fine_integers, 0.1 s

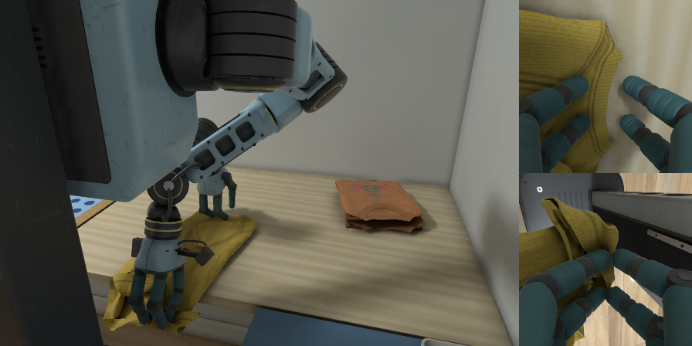R 91 -55 13, -35 1 -94, -94 2 35, 0, tips 19 -3 130, 19 12 130, -19 7 132, -19 -8 132. L 458 -26 23, 34 -3 -94, 94 -8 34, 26, tips 19 21 131, 19 -21 131, -19 -21 131, -19 21 131. Base. Camera -328 -364 465, 89 27 -38, 28 -96 -2
9139,-5460,1318,20051,-20459,-3724,0,1856,-321,13002,1857,1230,13026,-1857,724,13167,-1857,-783,13229,45782,-2582,2340,21120,19315,3410,2578,1872,2108,13129,1857,-2090,13054,-1857,-2073,13117,-1857,2067,13107,0,0,0

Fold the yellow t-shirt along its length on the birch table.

9024,-5466,1305,20048,-20452,-3716,2700,1856,-2321,13102,1857,2230,13126,-1857,2224,13067,-1857,-2283,13029,45794,-2583,2289,21109,19303,3408,2720,1872,2146,13144,1857,-2254,13094,-1857,-2074,13057,-1857,2091,13031,6,-1,0
